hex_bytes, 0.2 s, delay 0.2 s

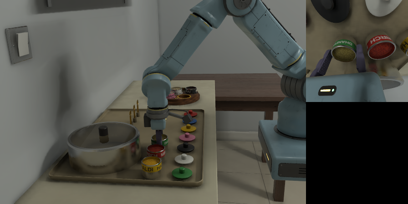R -1 418 892, 0 100 -1, -7 -1 -100, 63. Base. Camera 457, -2 30 95, 100 5 0

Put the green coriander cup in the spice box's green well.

7FF800800801813801CFA800800800
